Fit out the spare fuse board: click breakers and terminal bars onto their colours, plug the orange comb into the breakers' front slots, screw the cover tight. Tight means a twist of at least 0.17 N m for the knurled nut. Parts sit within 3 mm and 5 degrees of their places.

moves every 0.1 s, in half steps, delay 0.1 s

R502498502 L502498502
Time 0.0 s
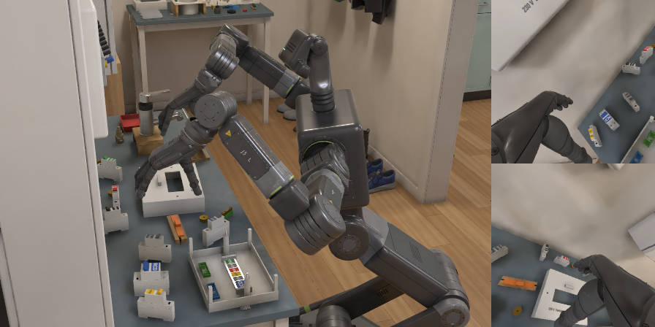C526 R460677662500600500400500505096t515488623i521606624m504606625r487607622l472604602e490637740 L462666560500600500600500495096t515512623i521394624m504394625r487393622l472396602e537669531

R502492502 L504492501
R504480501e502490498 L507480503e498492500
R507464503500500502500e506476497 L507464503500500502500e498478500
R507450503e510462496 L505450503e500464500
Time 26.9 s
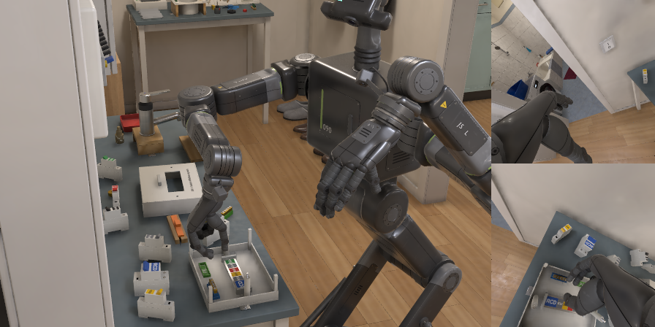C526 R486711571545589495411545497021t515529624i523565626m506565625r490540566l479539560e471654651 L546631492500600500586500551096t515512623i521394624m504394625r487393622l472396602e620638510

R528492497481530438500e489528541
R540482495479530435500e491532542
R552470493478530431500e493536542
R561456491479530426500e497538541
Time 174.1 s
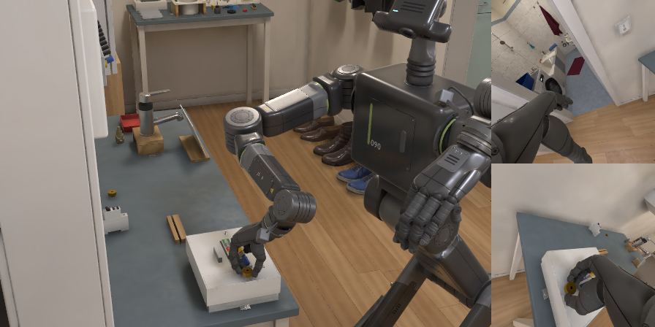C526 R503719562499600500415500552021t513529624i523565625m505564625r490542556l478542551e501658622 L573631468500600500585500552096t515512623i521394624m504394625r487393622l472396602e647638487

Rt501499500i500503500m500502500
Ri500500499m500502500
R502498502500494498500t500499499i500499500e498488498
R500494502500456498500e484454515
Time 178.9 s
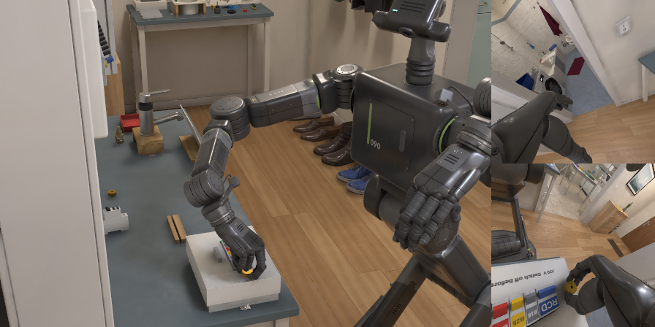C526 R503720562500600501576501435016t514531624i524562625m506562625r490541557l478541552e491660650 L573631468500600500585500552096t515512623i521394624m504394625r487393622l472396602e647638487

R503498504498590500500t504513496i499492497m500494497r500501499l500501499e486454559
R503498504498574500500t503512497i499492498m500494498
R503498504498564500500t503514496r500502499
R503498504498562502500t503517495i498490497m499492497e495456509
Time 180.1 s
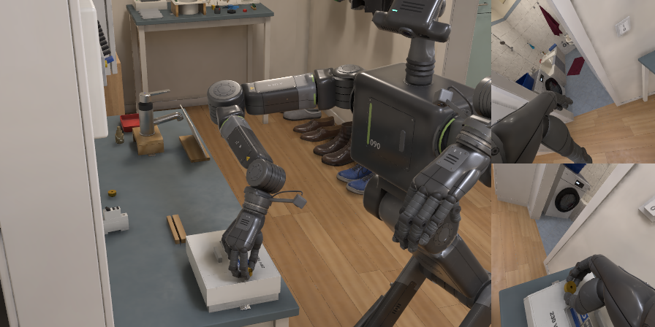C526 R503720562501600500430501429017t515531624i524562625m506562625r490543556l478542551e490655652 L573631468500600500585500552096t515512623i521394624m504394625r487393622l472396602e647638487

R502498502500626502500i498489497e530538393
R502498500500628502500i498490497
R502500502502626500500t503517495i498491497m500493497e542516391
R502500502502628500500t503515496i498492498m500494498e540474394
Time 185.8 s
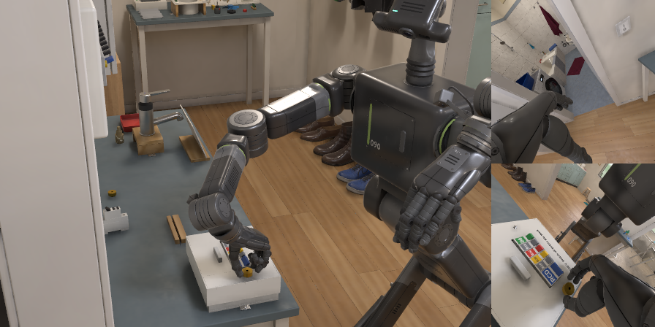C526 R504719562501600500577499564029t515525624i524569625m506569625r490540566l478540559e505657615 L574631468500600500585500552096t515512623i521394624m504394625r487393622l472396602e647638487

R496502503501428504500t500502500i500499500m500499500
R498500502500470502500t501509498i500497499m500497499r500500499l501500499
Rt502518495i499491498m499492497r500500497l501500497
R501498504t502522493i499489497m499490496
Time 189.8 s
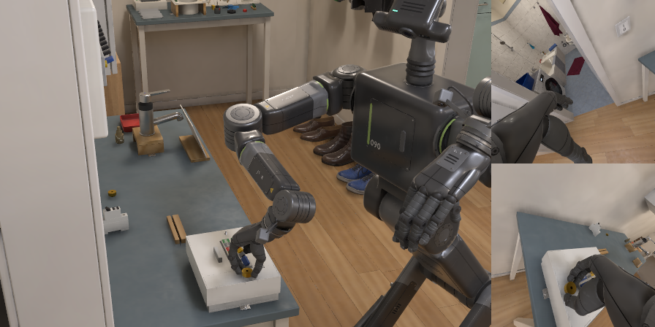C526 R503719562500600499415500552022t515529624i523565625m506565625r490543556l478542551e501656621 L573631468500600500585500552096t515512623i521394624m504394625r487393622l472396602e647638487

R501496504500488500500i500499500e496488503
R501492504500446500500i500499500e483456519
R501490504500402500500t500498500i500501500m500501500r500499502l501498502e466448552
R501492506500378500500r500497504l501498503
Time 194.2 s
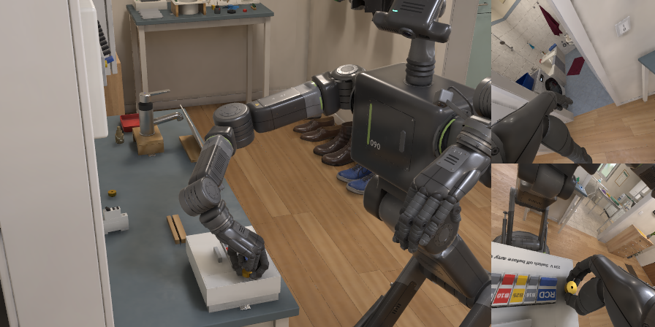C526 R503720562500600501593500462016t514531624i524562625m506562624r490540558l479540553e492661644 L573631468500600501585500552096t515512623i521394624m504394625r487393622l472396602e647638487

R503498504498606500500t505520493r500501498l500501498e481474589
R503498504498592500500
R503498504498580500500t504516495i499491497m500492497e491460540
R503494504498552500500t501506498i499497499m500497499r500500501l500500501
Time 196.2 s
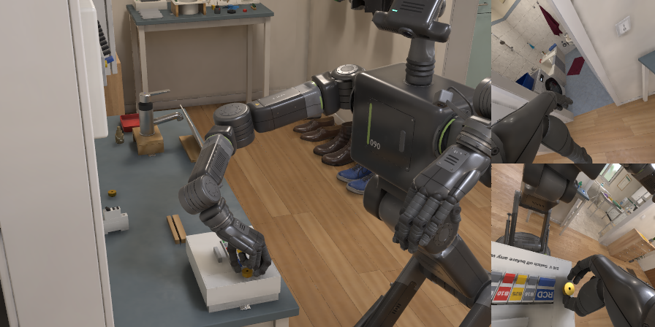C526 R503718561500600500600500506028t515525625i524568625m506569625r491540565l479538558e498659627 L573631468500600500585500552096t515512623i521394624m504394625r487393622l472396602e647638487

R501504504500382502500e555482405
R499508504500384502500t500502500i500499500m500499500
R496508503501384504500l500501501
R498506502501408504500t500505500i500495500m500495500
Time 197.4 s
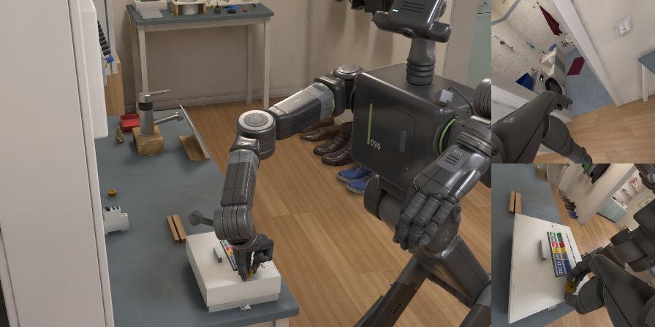C526 R503720561500600500556500583017t515531624i524563625m505563624r491540562l479540556e507656611 L574631468500600501585500552096t515512623i521394624m504394625r487393622l472396602e647638487

R501498504500626500500l500500498e459520566
R501498504500630500500r500500497l500500498
R501498504498628500500t504520493i498491497m500492497l500500498e444516609
R501498504498630500500t504518494i498492497m500493497r500501497l500501498
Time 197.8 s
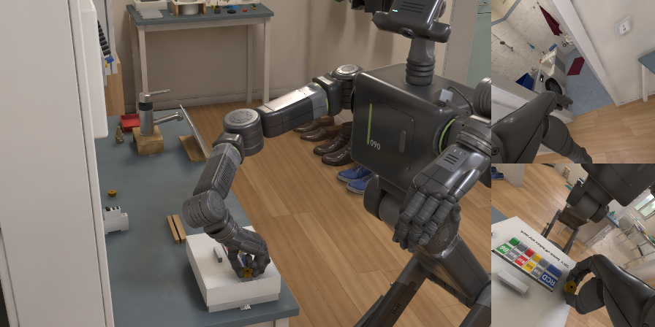C526 R503720561499600501598501521016t514531624i525563625m506563625r491540560l479540554e501659622 L573631468500600500585500552096t515512623i521394624m504394625r487393622l472396602e647638487

R501498504498628500500t504516495l500501498e457508627
R503498504498624498500i498493498m500494498l500501498
R503498504498614498500i498492498r499501499e477484599
R503498504498604498500t503518494m500493497l500501499e482462582
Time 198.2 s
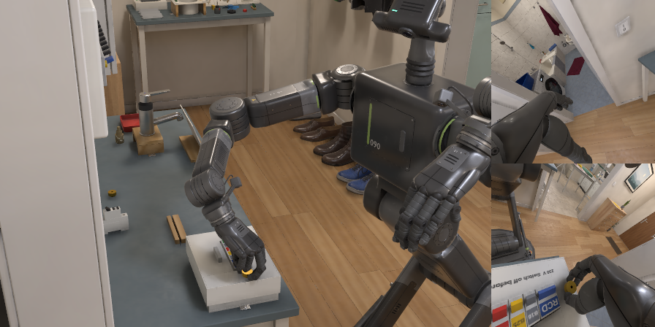C526 R503720562499600501579501439017t515531624i524563625m506563625r491541557l479541552e492661646 L573631468500600500585500552096t515512623i521394624m504394625r487393622l472396602e647638487

R503498504498588498500
R503498504498576500500i498491497r500501499
R502498502498568500500e495454515
R502498502498566500500
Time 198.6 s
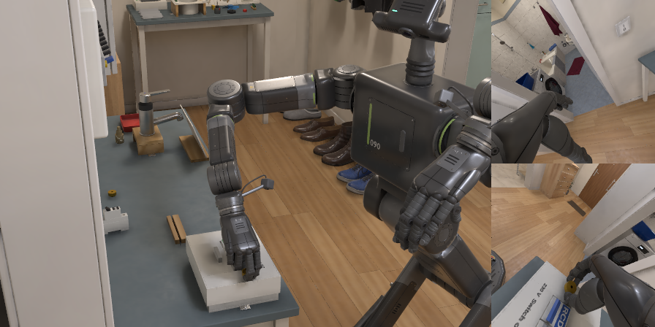C526 R503720562500600501526501403017t515531624i523563625m506563624r490542556l478542551e489651659 L574631468500600500585500552096t515512623i521394624m504394625r487393622l472396602e647638487

R503498504500566500500
R505498503500566500500t502519494i499490497r500501499
R502498502500566500500m500492497
R502498502498574500500t503520493
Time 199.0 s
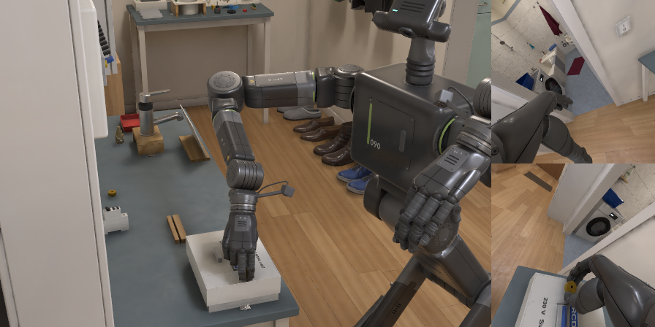C526 R503720562500600501481501402017t515531624i524563625m506563625r490543556l478542551e489650659 L573631468500600501585500552096t515512623i521394624m504394625r487393622l472396602e647638487

R502498502500590500500
R502498500500606500500t504519494e510538441
R502498500500618500500
R502498500500624500500e525536400
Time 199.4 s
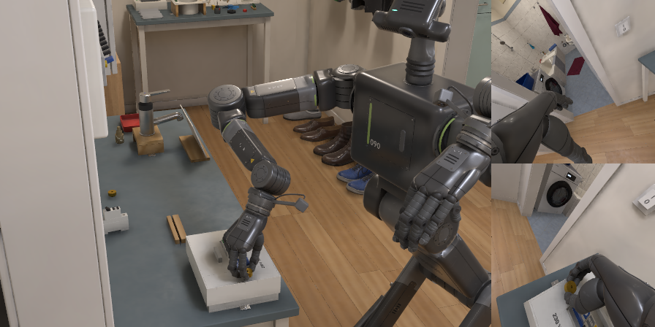C526 R503720562501600500423501437017t515531624i524563625m506563625r490543556l478542551e491657650 L574630468500600500585500552096t515512623i521394624m504394625r487393622l472396602e647638487

R500498500500628500500t503518494i498491497m500493497
R500498500500628502500e542534391
R500500502502628500500t503517495i498492498m500494498e542498391
R500498502502622500500t503513496i499494498m500495498e537460398
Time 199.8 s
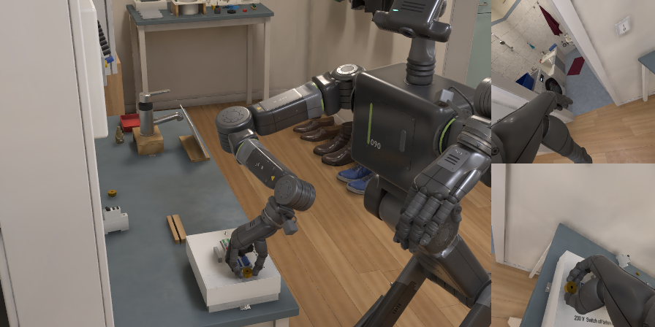C526 R504720562500600499400500508017t514531624i524563625m507563625r490543556l478542551e496663635 L574631468500600500585500552096t515512623i521394624m504394625r487393622l472396602e647638487

R500494502502580500500t502504499i500498499m500498499e525454433
R500492502502534500500t503499500i500501500m500499500
Rt502498500i500502500m500500499e504482487
Rt501498500i500502500m500501499
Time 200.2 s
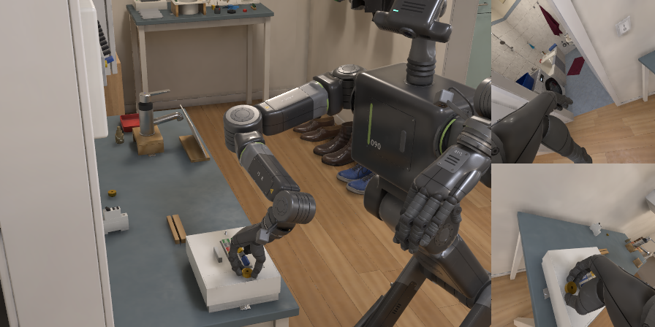C526 R503720561500600499415500552020t514530624i524563625m507565625r490543556l478542551e501657621 L573631468500600500585500552096t515512623i521394624m504394625r487393622l472396602e647638487

Rt501498500i500503500m500502499
Rt500497500i500503500m500503500
Rr500499501l500499501
R501494504500474500500t500498500i500502500r500499502l500500503
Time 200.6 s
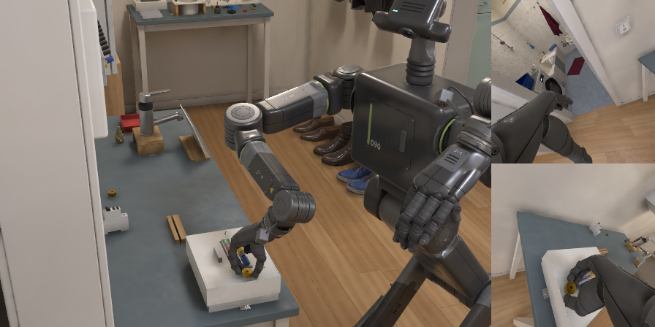C526 R504719561500600500415500552026t514526624i524567625m507567624r490543556l478542551e501655621 L574631468500600500585500552096t515512623i521394624m504394625r487393622l472396602e647638487

R499490504500426500500r500499505l500499504
R499488506500390500500r500499504l501497504e461456568
R501492506500376500500r500499507l501498505e458454586
R503496506500374500500m500501501e463460594
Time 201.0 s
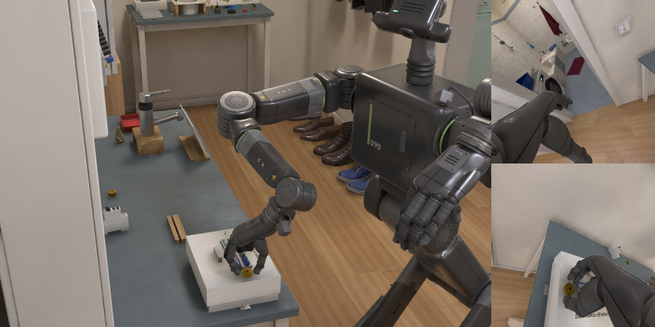C526 R503718562500600500401500490028t514525624i524568625m507568625r490541561l479539556e494648633 L573631468500600500585500552096t515512623i521394624m504394625r487393622l472396602e647638487

R503498504500374500500t501500500r500499505
R500498502500376498500r500500502l500500502e478470595
R498498502500378498500
R498498502498394498500e493460556
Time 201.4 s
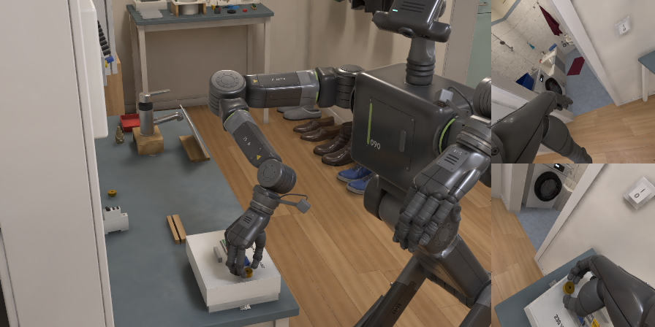C526 R504718562500600501435501424028t515525624i524568625m507569625r490540566l479539559e490643647 L573631468500600500585500552096t515512623i521394624m504394625r487393622l472396602e647638487

R498498502498420498500
R500496500498444498500e503458504
R500498500498454498500e505454491
R500498502500456500500
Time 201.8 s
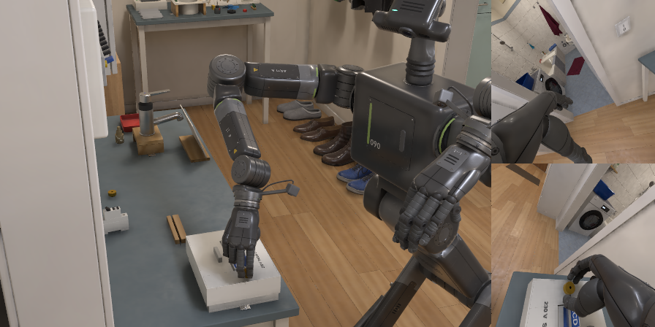C526 R504718562500600500488501401028t515525624i524568625m507569625r490540566l478539560e490633654 L574631468500600500585500552096t515512623i521394624m504394625r487393622l472396602e647638487

R498498502500458500500e505472485 Le500500502
R496498501500456500500e497514505
R498498502500454500500e490556524
R501498504500452500500e490580524
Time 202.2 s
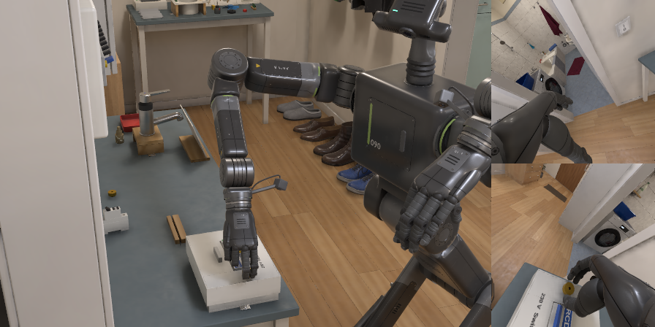C526 R503718562500600501518501402028t515525624i524568625m507569625r490540566l478539560e490634654 L574631468500600500585500552096t515512623i521394624m504394625r487393622l472396602e647638487

R501498504498452500500e495584517
R500500502498452500500e499580506
R500498502500442500500e505582491
R500498502500416500500e512584461
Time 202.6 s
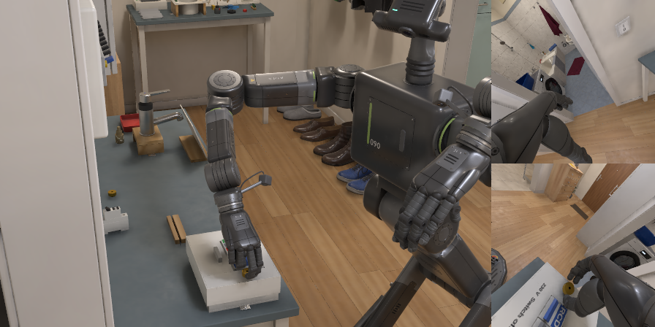C526 R503718562500600500546500411028t515525624i524568625m507569625r490540566l478539560e489646657 L573631468500600500585500552096t515512623i521394624m504394625r487393622l472396602e647638487

R500498502500394500500
R500500502500380500500
R500498502500374500500
R502498502500372500500e543490371
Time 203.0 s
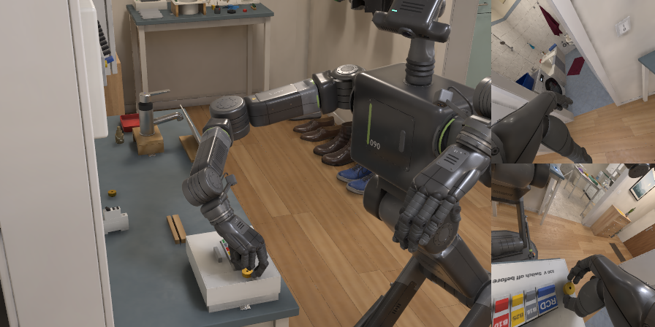C526 R503718562500600500597500475028t515525624i524568625m507569625r490540566l478539560e494660638 L573631468500600500585500552096t515512623i521394624m504394625r487393622l472396602e647638487

R502498502500372502500e550476376
R500500502500370502500
R498506502501370504500i500501500m500499500
R498508502501372504500t500506499i499498500m499496499l500500499
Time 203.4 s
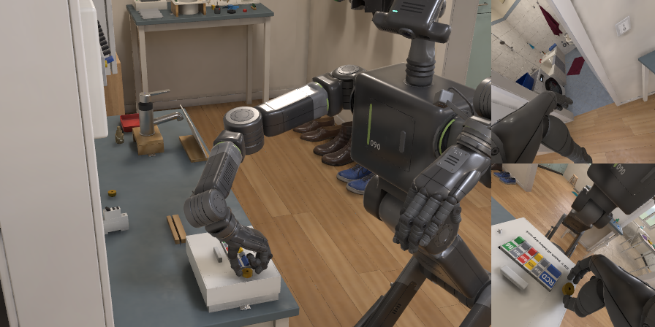C526 R504719562501600499580499560028t515525624i524568625m507569625r490540566l478539560e504657616 L574631468500600500585500552096t515512623i521394624m504394625r487393622l472396602e647638487

R496508503501384504500t500502500i500498500m500497500l501500500
R497504505501426504500t500504500i500496500m500496500e518486475
R497500505501472504500t500499500i500501500m500500501
Rt501513497i499495499m499494498r500500499l500500499
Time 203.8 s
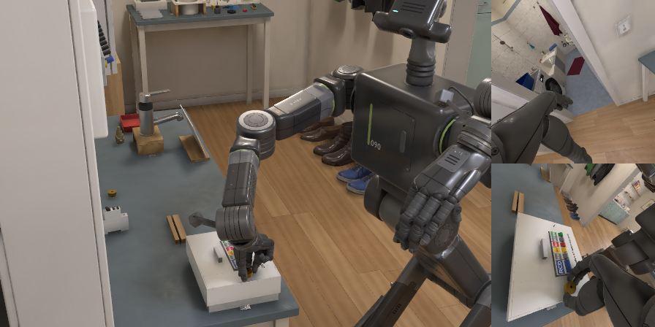C526 R504720562500600500537500593023t515528624i524566625m507565625r490541566l479539560e508655610 L574631468500600500585500552096t515512623i521394624m504394625r487393622l472396602e647638487

Rt503527490i498489496m499488494r500500497l500500497
R500498502500500500500t504536484i498483494m499484492
Ri498486495r500500497
R501496506t504534484i498484495m500484493r500500497l501501498
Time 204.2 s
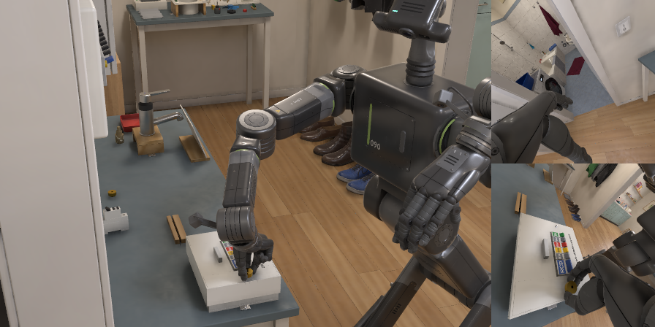C526 R503721561500600500537500593016t516532623i523563624m505562624r490540563l479539557e508655610 L573631468500600500585500552096t515512623i521394624m504394625r487393622l472396602e647638487

R503496508500506500500l501501498
R503496508500530500500t503534484r500500497l501501498
R501498508500556500500m499485493r500500497l500500498
R501498508500570500500
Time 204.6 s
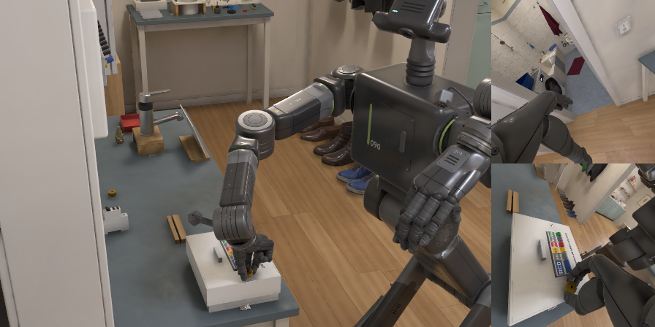C526 R503720562500600500553500585016t514531624i524561624m507561624r491540560l479540554e507656611 L573631468500600501585500552096t515512623i521394624m504394625r487393622l472396602e647638487

R503498506500572500500t505536483r499501497l500500498e482508527
R505498505500572500500
R505498503500574500500
R505498503500572500500t507534484i498487495r500501499l500501499
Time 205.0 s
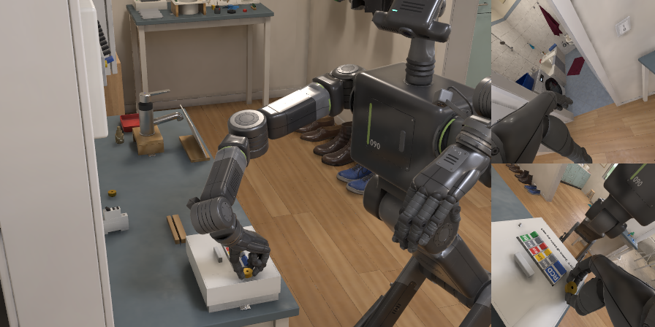C526 R503720562500600500584500554015t513531624i524561624m506562624r490541557l479540552e504657616 L573631468500600500585500552096t515512623i521394624m504394625r487393622l472396602e647638487

R505498503500572500500e469508554
R505498503500572500500
R505496503500566498500i497488495m499486493r500501499l500501499
R505496503500542498500t508533485
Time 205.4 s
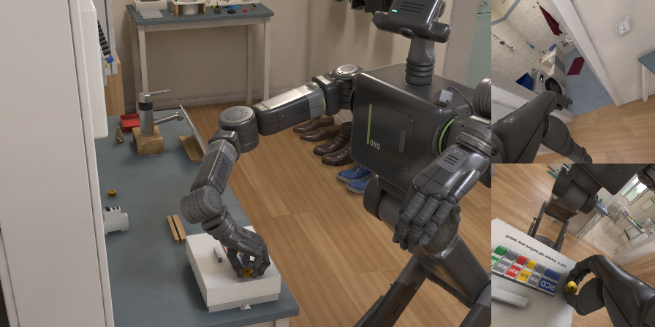C526 R503720562499600501600501503015t513531624i524561624m506562624r490542556l478541551e497660630 L573631468500600500585500552096t515512623i521394624m504394625r487393622l472396602e647638487

hold
R504498501500504500500
Rt507535483i498486494
hold
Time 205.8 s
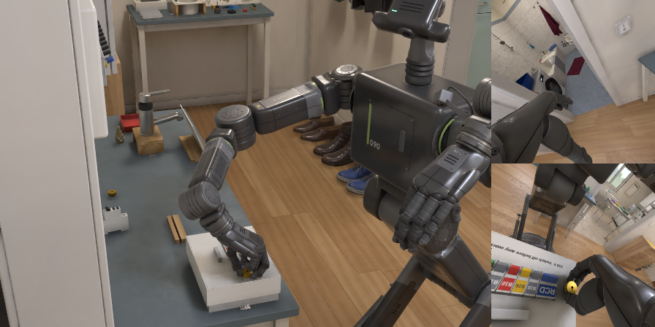C526 R503720562500600501600500495015t515531624i524562624m505561624r490542556l478542551e496660632 L573631468500600500585500552096t515512623i521394624m504394625r487393622l472396602e647638487

R505496503500510500500
R505496503500524500500
R505496503500536500500
R505496503498542498500e484496539
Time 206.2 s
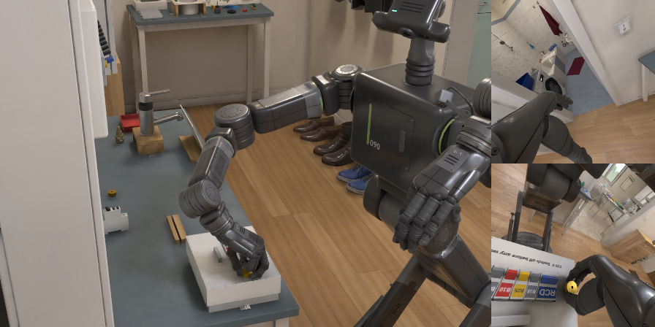C526 R503721562499600501599501485015t514531623i524561624m505562624r490542556l478542551e495661634 L573631468500600501585500552096t515512623i521394624m504394625r487393622l472396602e647638487

R504496501498542498500
R504496501500542500500t510535483m500485493
R506496501500532500500
hold
